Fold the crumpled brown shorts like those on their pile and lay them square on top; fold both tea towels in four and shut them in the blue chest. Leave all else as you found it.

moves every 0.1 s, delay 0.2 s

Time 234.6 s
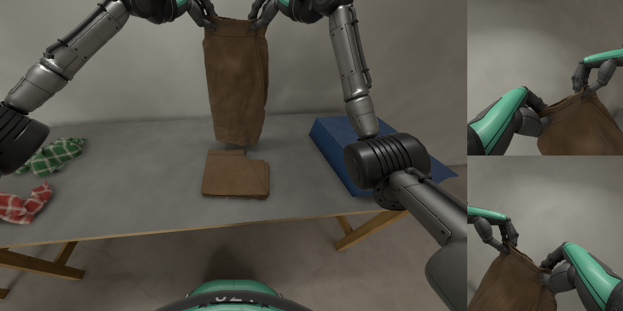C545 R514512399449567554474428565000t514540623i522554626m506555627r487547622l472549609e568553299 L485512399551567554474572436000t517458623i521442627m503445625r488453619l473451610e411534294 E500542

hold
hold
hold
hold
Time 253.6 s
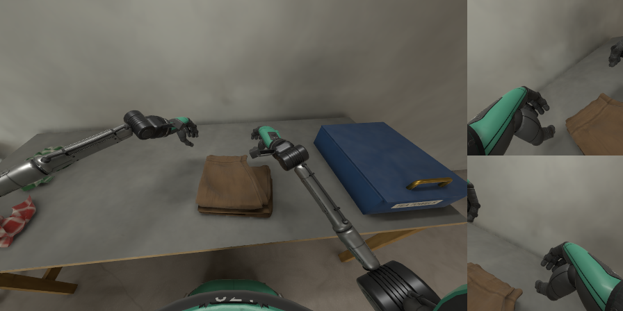C545 R523601365474580554495443582030t515524625i521569625m504569625r488569622l472571610e578601248 L458595367526594520481525405030t515476624i521431625m504431625r487431622l472428609e386554268 E500542

R518498454512507494500 L480491466504498506500
R518499454511507495500e489501434 L479493466504498506500
R518500454510507495500 L479494466504498505500
R518501454510507495500 L480495466503498505500
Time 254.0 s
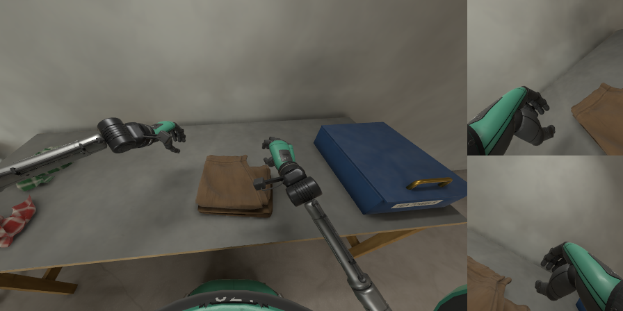C545 R531599347486571569499430571030t515524625i521569625m504569625r488569622l472571610e575604222 L449591353517595527482530406030t515476624i521431625m504431625r487431622l472428609e378548255 E500542

R518502454510506495500e473483431 L480497466503498505500
R517502455509506496500e467477435 L481498468503498505500
R513502463507504496500e457476446 L484499474502498504500
R510503473505503497500e450478460 L489500481501499503500
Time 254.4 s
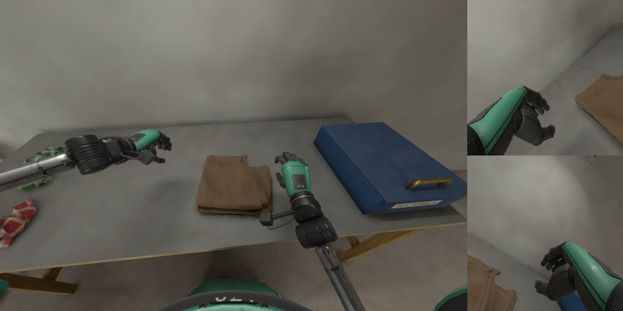C545 R538598329496561579500421561030t515524625i521569625m504569625r488569622l472571610e565598195 L440590340509594533483534407030t515476624i521431625m504431625r487431622l472428609e373539241 E500542

R505503486e465485479 L494500490
Re485494492
hold
L500500501
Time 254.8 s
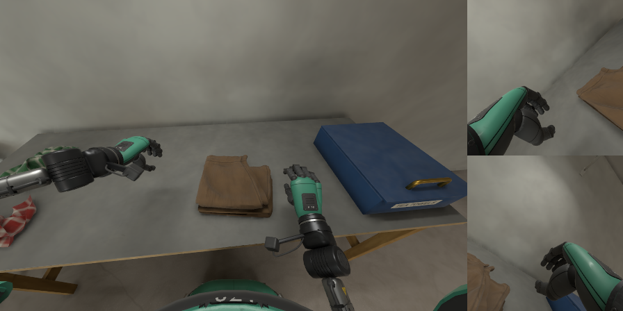C545 R541599322500557582500418557030t515524625i521569625m504569625r488569622l472571610e552591185 L438590335506594534483535408030t515476624i521431625m504431625r487431622l472428609e372535236 E500542

hold
R500500499 B499497500
B498493501
B496487502
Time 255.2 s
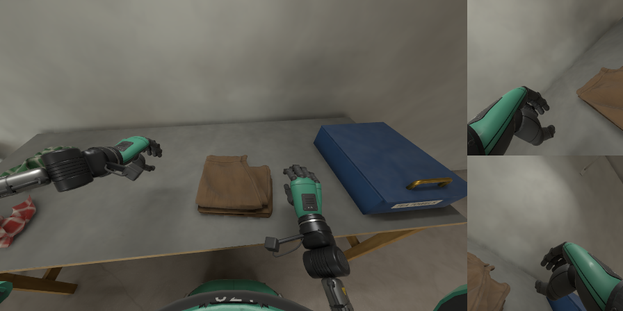C545 R541599322500557582500418557030t515524625i521569625m504569625r488569622l472571610e552591184 L437590335506594534483534408030t515476624i521431625m504431625r487431622l472428609e372535236 E500542

B495481503
B493475503
B491470504
B490466504
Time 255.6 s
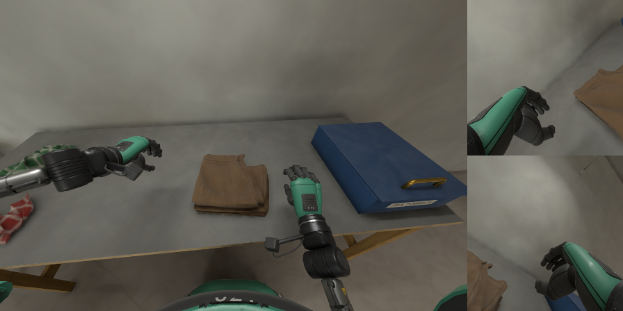C545 R541599322500557582500418557030t515524625i521569625m504569625r488569622l472571610e552591184 L437590335506594534483534408030t515476624i521431625m504431625r487431622l472428609e372535235 E500542

B489462505
B488458506
B486454506
B485450506
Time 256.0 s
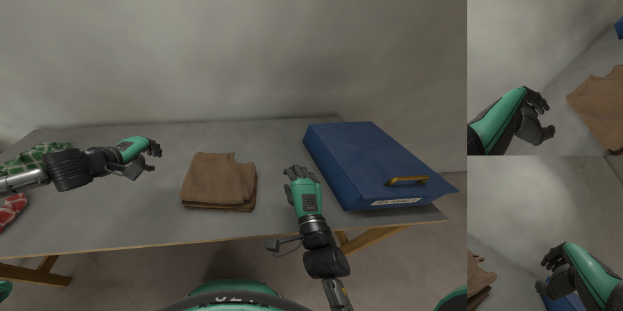C545 R541599322500557582500418557030t515524625i521569625m504569625r488569622l472571610e552591184 L437590335506594534483534408030t515476624i521431625m504431625r487431622l472428609e372535235 E500542

B485448507
B485446508
B484445507
B483443507
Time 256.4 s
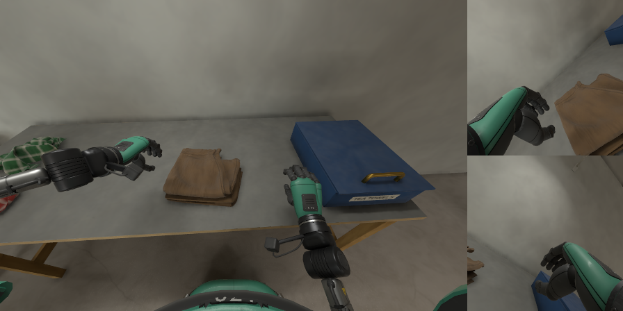C545 R541599322500557582500418557030t515524625i521569625m504569625r488569622l472571610e551591185 L437590335506594534483534408030t515476624i521431625m504431625r487431622l472428609e372535236 E500542

B483443507
L501499499 B484443508
B484444508
B484445507
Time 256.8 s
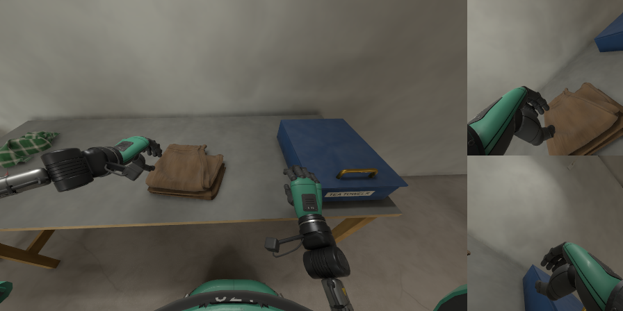C545 R541599322500557582500418557030t515524625i521569625m504569625r488569622l472571610e551591185 L437590335506594534483534408030t515476624i521431625m504431625r487431622l472428609e372535236 E500542

B485448507
B486450506
B486453506
B487456506
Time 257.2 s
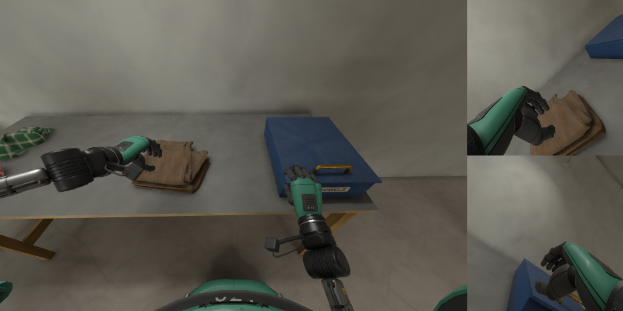C545 R541599322500557582500418557030t515524625i521569625m504569625r488569622l472571610e551591184 L437590335506594534483534408030t515476624i521431625m504431625r487431622l472428609e371535236 E500542

B488461506
B490465505
B491469504
B493474503
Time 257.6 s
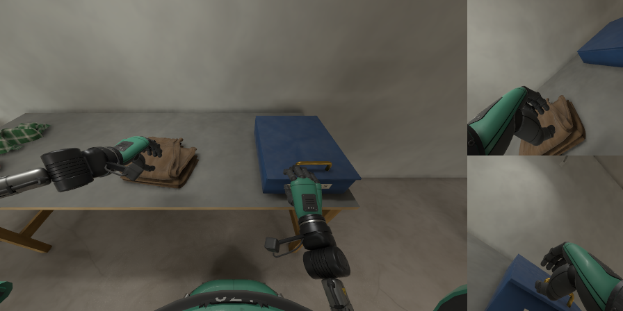C545 R541599322499557582500418557030t515524625i521569625m504569625r488569622l472571610e551591184 L437590335506594534483534408030t515476624i521431625m504431625r487431622l472428609e371535236 E500542

B494480502
B495486502
B497491502
hold
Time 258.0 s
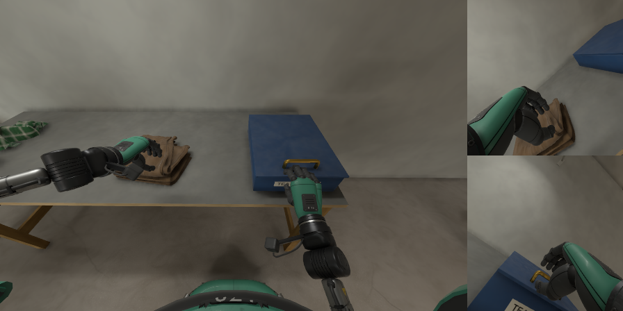C545 R541599322499557582500418557030t515524625i521569625m504569625r488569622l472571610e551591184 L437590335506594534483534408030t515476624i521431625m504431625r487431622l472428609e371535236 E500542

hold
hold
hold
hold
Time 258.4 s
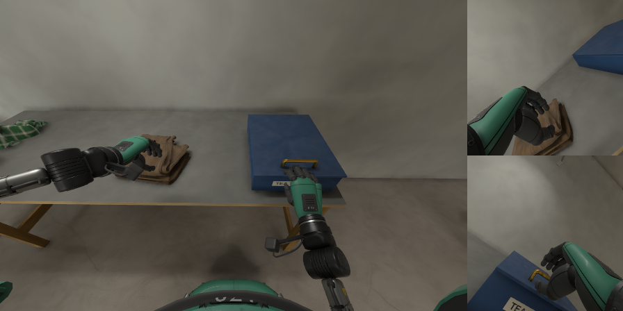C545 R541599322500557582500418557030t515524625i521569625m504569625r488569622l472571610e551591184 L437590335506594534483534408030t515476624i521431625m504431625r487431622l472428609e372535235 E500542

hold
hold
Re506501500
Re511501501
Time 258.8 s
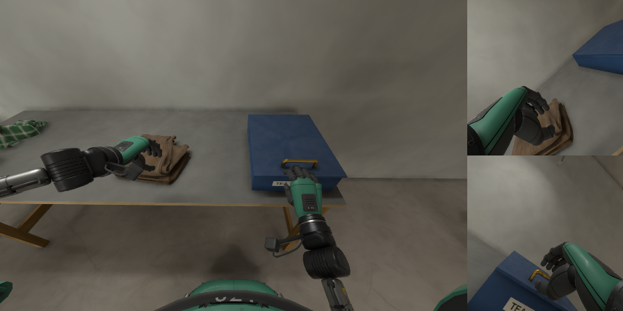C545 R541599322500557582500418557030t515524625i521569625m504569625r488569622l472571610e551591184 L437590335506594534483534408030t515476624i521431625m504431625r487431622l472428609e371535236 E500542

Re516502502
Re520502503
R500500500e527502504
Re534501507
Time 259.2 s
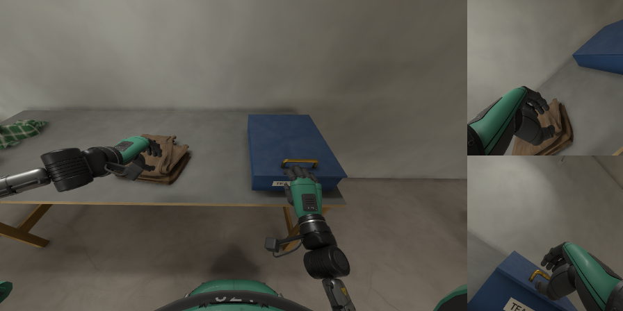C545 R541599322500557582500418557030t515524625i521569625m504569625r488569622l472571610e557592185 L437590335506594534483534408030t515476624i521431625m504431625r487431622l472428609e372535236 E500542

R499500500e534501509
R497504501e523502508
R493508503e508503507
R490513505e499505508
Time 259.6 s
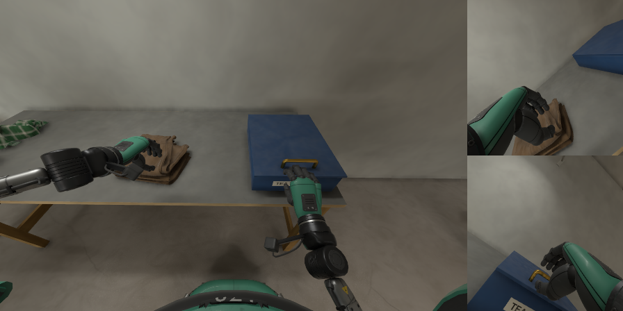C545 R541599322500557582500418557030t515524625i521569625m504569625r488569622l472571610e569592188 L437590335506594534483534408030t515476624i521431625m504431625r487431622l472428609e372535236 E500542

R488516507e502507512
R488518509e507509516
R489516511e504509517
R489515513
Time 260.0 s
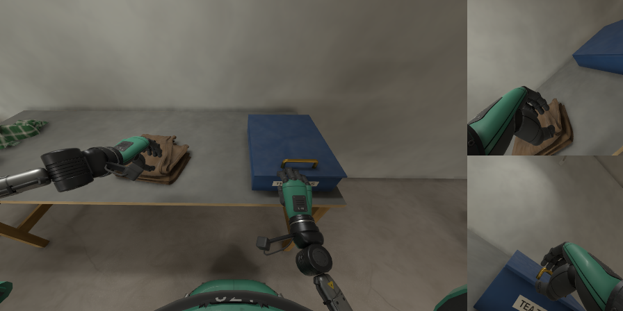C545 R536606325500557582499418557030t515524625i521569625m504569625r488569622l472571610e570595193 L437590335506594534483534408030t515476624i521431625m504431625r487431622l472428609e372535236 E500542

R490514514
R490512516
R492509519500500501500e499510522
R494506521e503509526
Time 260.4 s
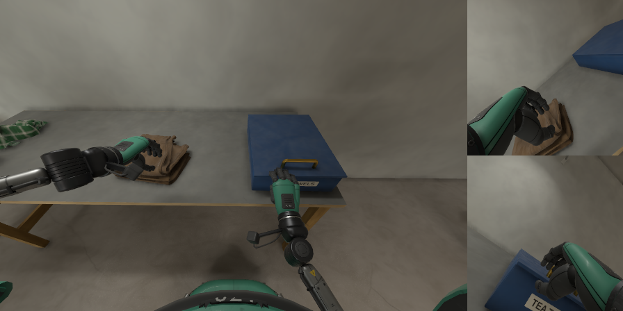C545 R532611330500557582499418557030t515524625i521569625m504569625r488569622l472571610e569599200 L437590335506594534483534408030t515476624i521431625m504431625r487431622l472428609e372535236 E500542

R496505521e502508523
R498503517e497506517
R498502511e496504511
R499500505
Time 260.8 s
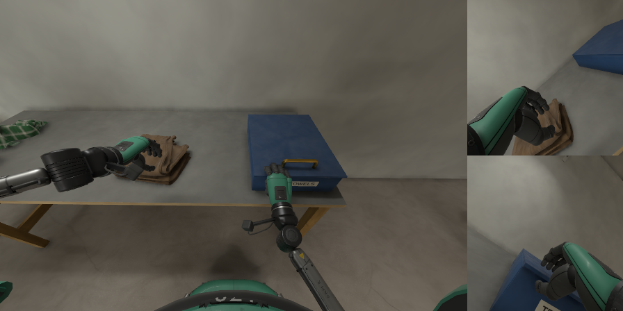C545 R530614339499557582500418557030t515524625i521569625m504569625r488569622l472571610e569602208 L437590335506594534483534408030t515476624i521431625m504431625r487431622l472428609e372535236 E500542

hold
hold
R500497501
R500493501
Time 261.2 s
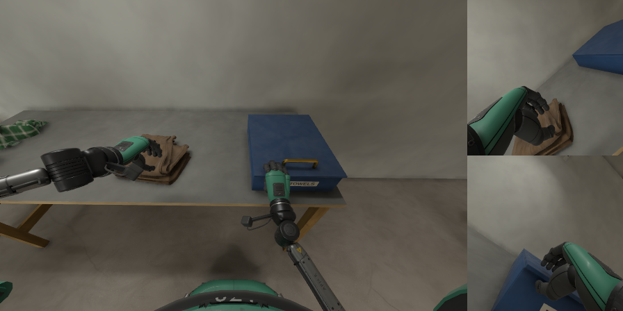C545 R530614340499557582500418557030t515524625i521569625m504569625r488569622l472571610e568603210 L437590335506594534483534408030t515476624i521431625m504431625r487431622l472428609e372535236 E500542

R499491501e501501502
R499491500e505500503
R499491500e504500503
R499490500t500505499e501500502
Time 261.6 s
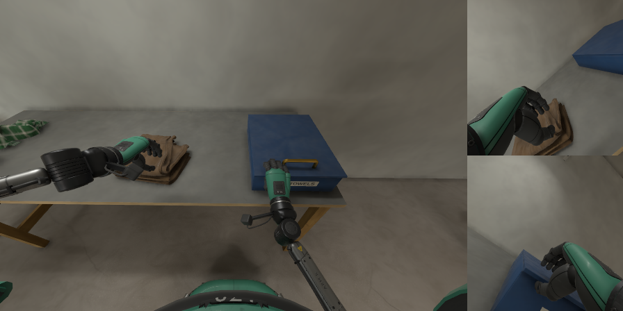C545 R529611340500557582500418557034t515520625i521569625m504569625r488569622l472571610e569603210 L437590335506594534483534408030t515476624i521431625m504431625r487431622l472428609e372535235 E500542

R499490500t500508499e500500501
R499489500t501509498
R499490499t501511498
R499491499t502511498
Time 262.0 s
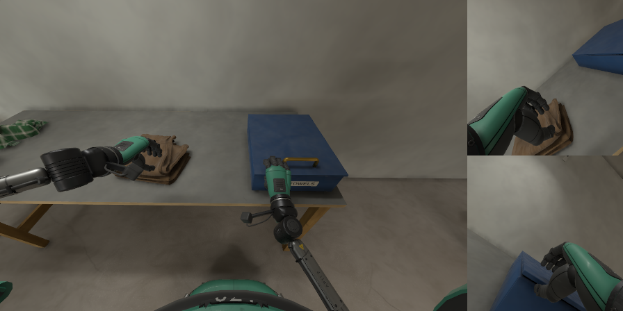C545 R529608341499557582500418557036t514518625i521569625m504569625r488569622l472571610e569603211 L437590335506594534483534408030t515476624i521431625m504431625r487431622l472428609e372535236 E500542

Rt502511498
R500496500t502511498
Rt502512498
hold
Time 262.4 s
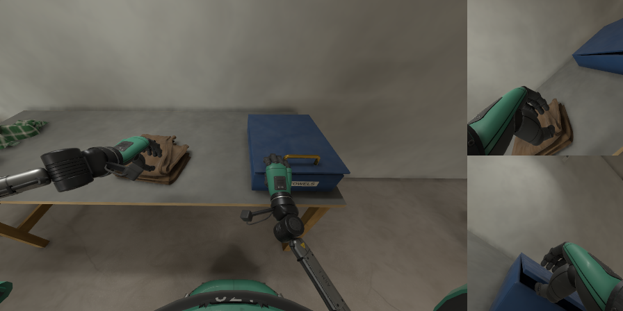C545 R529606340499557582500418557033t514521624i521569625m504569625r488569622l472571610e569603211 L437590335506594534483534408030t515476624i521431625m504431625r487431622l472428609e372535235 E500542

R499498500i500501500m500501500r500501500l500502500
R498494504t503510498
R498487509t503508499i500502500m500502500r500502500
R498477513
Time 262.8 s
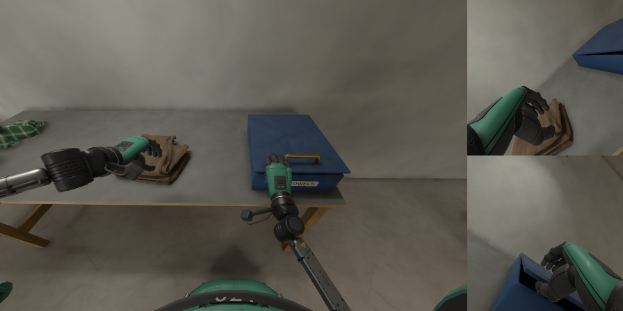C545 R529605341499557582500418557032t514523624i521570625m504570625r488570622l472573610e569603212 L437590335506594534483534408030t515476624i521431625m504431625r487431622l472428609e372535236 E500542

R499470514501501500500t502507499i500502500m500502500r500502500l500502500
R500466514t501506499
R500465513501500500500
R500465512t500505499e512500528
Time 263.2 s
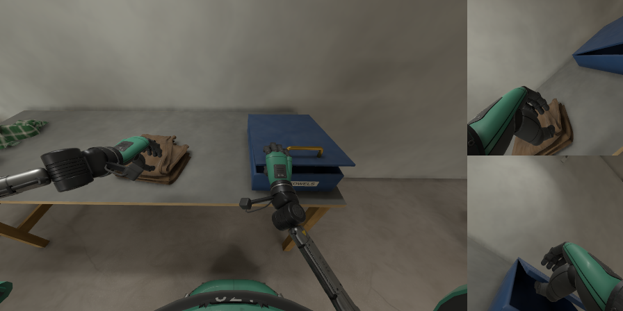C545 R528594346500556583501417556034t517524624i521572625m504572625r488572622l472574610e570605219 L437590335506594534483534408030t515476624i521431625m504431625r487431622l472428609e372535236 E500542

R500465512t500504499i500501500m500501500r500501500l500501500e511499529
R500465512t499504499e508498531
R500464513e505498532
R500465514t499505499e504497533
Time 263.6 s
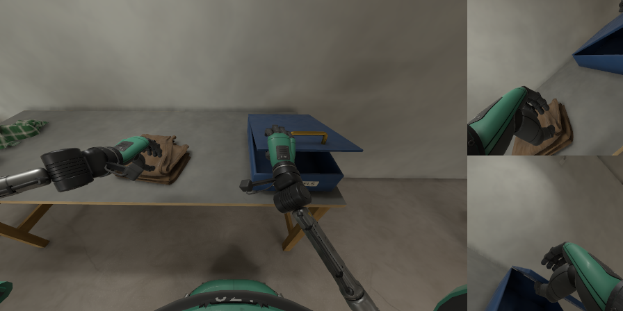C545 R528581351500556583500417556038t516521624i521573625m504573625r488573622l472575610e574604231 L437590335506594534483534408030t515476624i521431625m504431625r487431622l472428609e372535236 E500542

R501465515
R501466516499500500500t500507499
R501467517t500506500i500502500m500502500r500503500l500502500
R501468519
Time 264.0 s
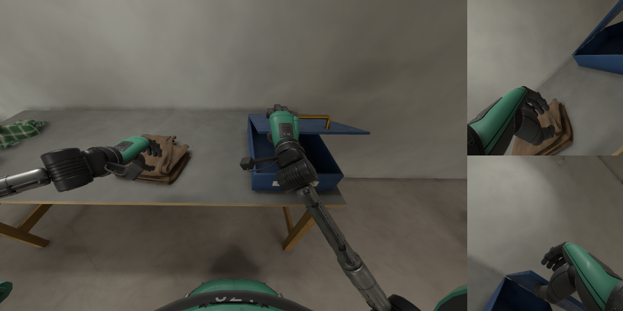C545 R528567357500556583500417556040t515518624i521573625m504573625r488573622l472576610e575603244 L437590335506594534483534408030t515476624i521431625m504431625r487431622l472428609e372535236 E500542

R501468520499500500500
R501469521498500500500t500509499
R501470522498501500500t500510499
R501471524498501500500
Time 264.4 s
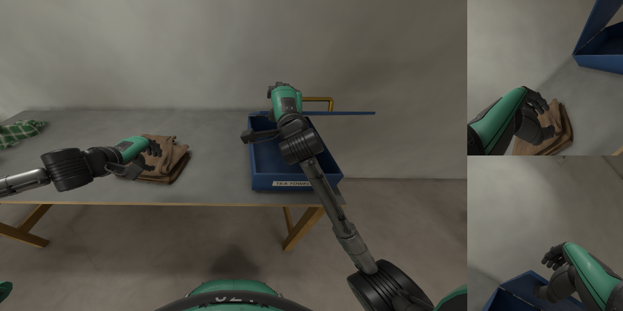C545 R528554364500558581500419558045t515516625i521575625m504575625r488576622l472577610e573598258 L437590335506594534483534408030t515476624i521431625m504431625r487431622l472428609e372535236 E500542

R501471525t500510499
R501472526498500500500t500510498
R500473526t500508498i500502500m500502500r500502500l500503500e495477531
R500474527498500500500
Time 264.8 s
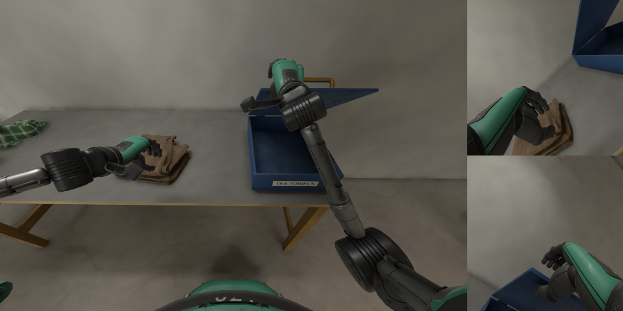C545 R528542373500560580500420560042t515518625i521575625m504575625r488576622l472577610e569591272 L437590335506594534483534408030t515476624i521431625m504431625r487431622l472428609e372535236 E500542

R500475528498500500500t500505499e499473529
R500476528498500501500e503470528
R500477529498500501500t500505500e503469526
R500478530497500500500t501504500
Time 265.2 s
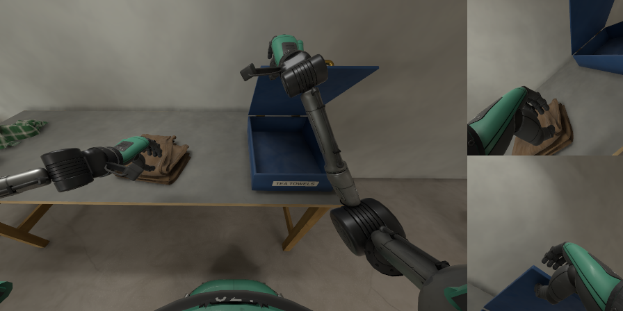C545 R528532384500563578500422563044t514518624i521577625m504577625r488578622l472580610e569580284 L437590335506594534483534408030t515476624i521431625m504431625r487431622l472428609e372535236 E500542

R500479531497499500500e498468521
R499480532498499500500e501466519
R500481532498500500500e499465518
R500483533498500500500t502504500e498464516
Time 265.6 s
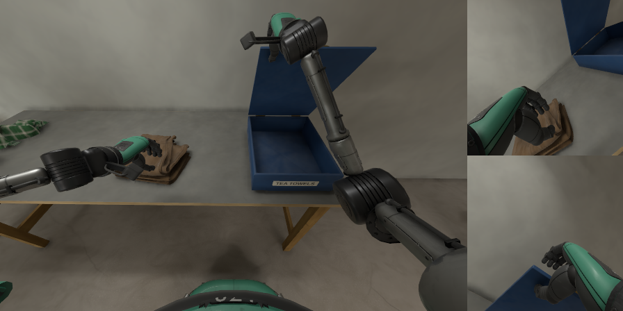C545 R528524396500566575500425566045t514517624i521577625m504577625r488578622l472580610e569567293 L437590335506594534483534408030t515476624i521431625m504431625r487431622l472428609e372535236 E500542

R499484533498500500500e496463515
R499486534498500500500e496460513
R499487534498500501500e491462511
R500486535498500501500e483461510
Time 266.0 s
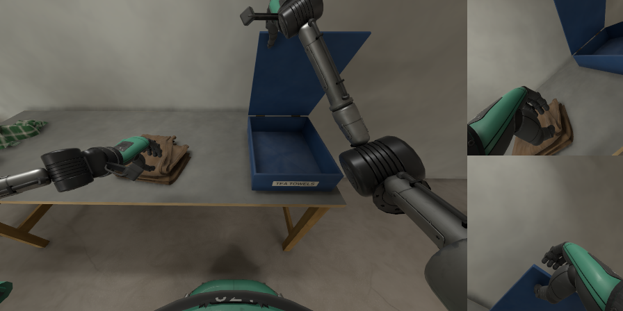C545 R528518410500569572500428569045t515517624i521577625m504577625r488578622l472580610e567552300 L437590335506594534483534408030t515476624i521431625m504431625r487431622l472428609e372535236 E500542

R499489535498500500500
R499491529498500500500
R499494521499500500500
R501497511t502503499
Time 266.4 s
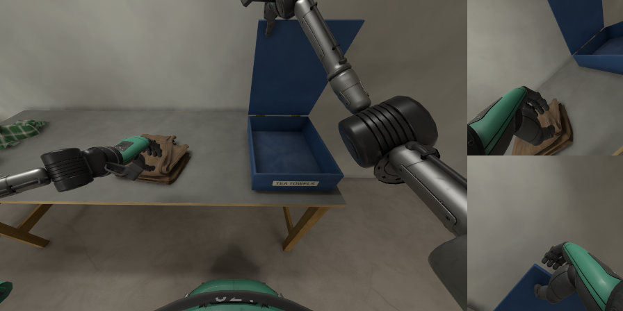C545 R528512423500572570500430572045t515517625i521577625m504577625r488578622l472580610e559535302 L437590335506594534483534408030t515476624i521431625m504431625r487431622l472428609e372535236 E500542

hold
hold
hold
Rt500502500
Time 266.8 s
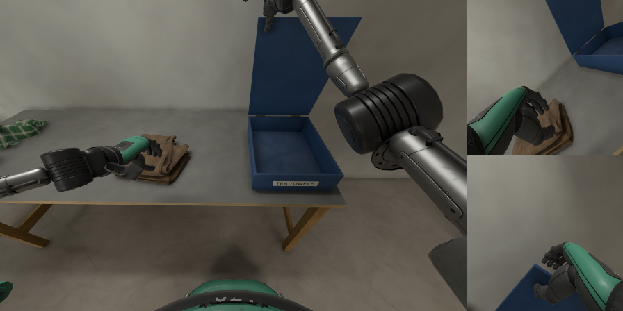C545 R528512425500572569500431572045t516517624i521577625m504577625r488578622l472580610e556532303 L437590335506594534483534408030t515476624i521431625m504431625r487431622l472428609e372535236 E500542

B501500500
Rt499502500 B502500500
B504500500
Rt499502500 B506500500
R500501502 B508500500
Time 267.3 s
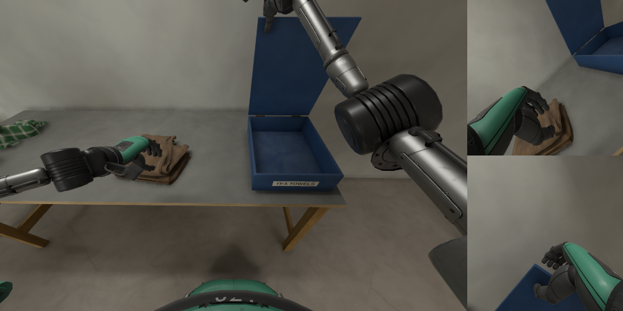C545 R528512425500572570500430572045t516517624i521577625m504577625r488578622l472580610e556532303 L437590335506594534483534408030t515476624i521431625m504431625r487431622l472428609e372535236 E500542

B509500500
B509500500
Rt499502501 B510500500
B511500500
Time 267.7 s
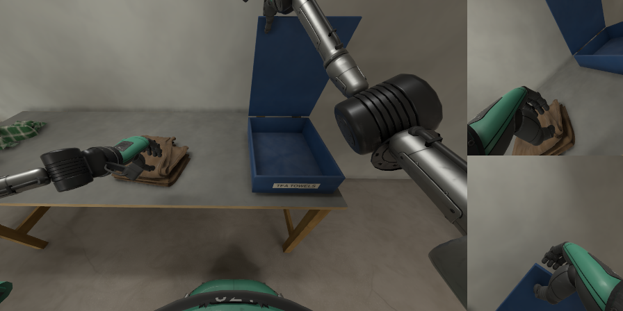C545 R528512425500572570500430572045t515517624i521577625m504577625r488578622l472580610e556532303 L437590335506594534483534408030t515476624i521431625m504431625r487431622l472428609e372535236 E500542

B511500500
Rt500502500 B511500500
B510500500
Rt500501499 B510500500
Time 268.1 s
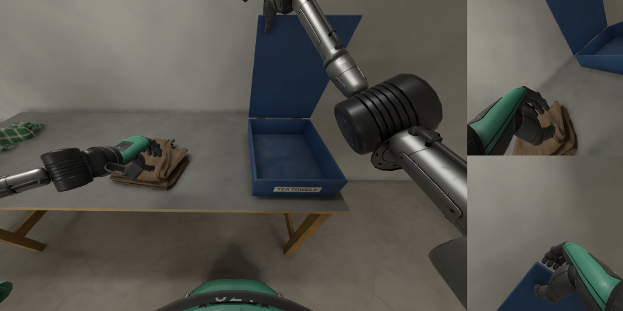C545 R528512425500572569500431572045t514517625i521577625m504577625r488578622l472580610e556532303 L437590335506594534483534408030t515476624i521431625m504431625r487431622l472428609e372535236 E500542

B508500500
B508500500
Rt501501500 B506500500
Rt501501500 B505500500
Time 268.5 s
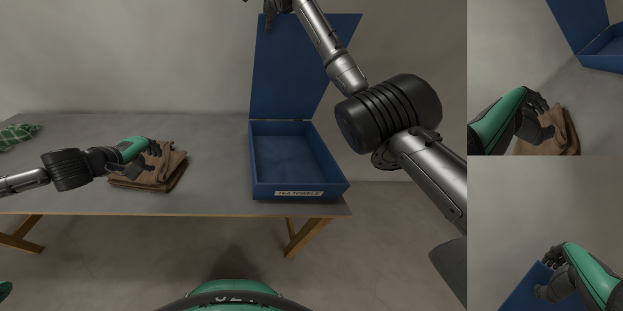C545 R528512425500572569500431572046t514517624i521577625m504577625r488578622l472580610e556532303 L437590335506594534483534408030t515476624i521431625m504431625r487431622l472428609e372535236 E500542

hold
hold
B501500500
B503500500
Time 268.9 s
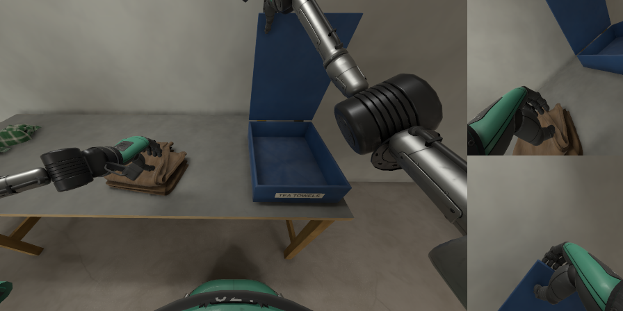C545 R528512425500572569500431572046t515516624i521577625m504577625r488578622l472580610e556531302 L437590335506594534483534408030t515476624i521431625m504431625r487431622l472428609e372535235 E500542

B505500500
B506500500
B507500500
B509500500
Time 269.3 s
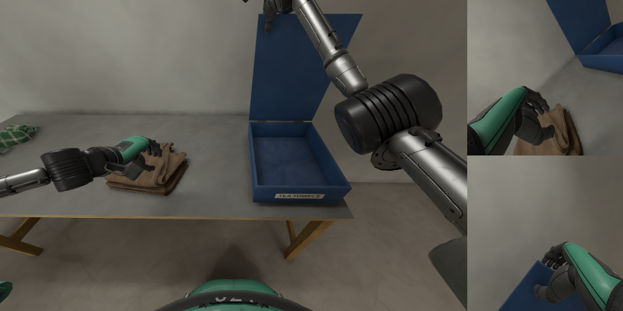C545 R528512425500572570500430572046t515516624i521577625m504577625r488578622l472580610e556532303 L437590335506594534483534408030t515476624i521431625m504431625r487431622l472428609e372535236 E500542

B510500500
B510500500
B510500500
B511500500
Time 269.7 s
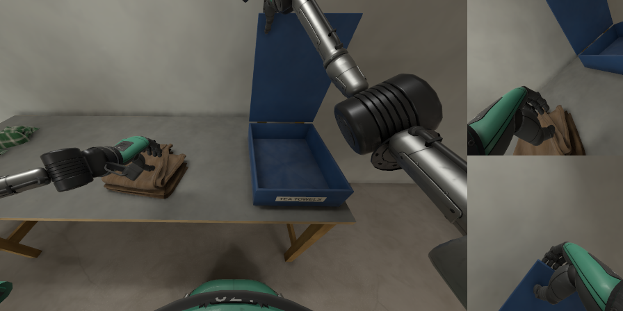C545 R528512425500572570500430572046t515516624i521577625m504577625r488578622l472580610e556532303 L437590335506594534483534408030t515476624i521431625m504431625r487431622l472428609e372535236 E500542

B511500500
B510500500
B509500500
B509500500
